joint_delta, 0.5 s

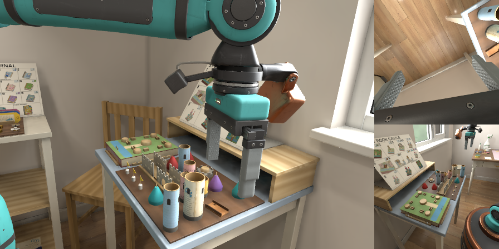R joints 27 -10 103 0 86 -27, 501 -229 240, 0 0 -100, 0 100 0, 110. Camera 335 -547 415, 28 91 -29, 96 -28 4

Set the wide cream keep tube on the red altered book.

R476494489500519504494
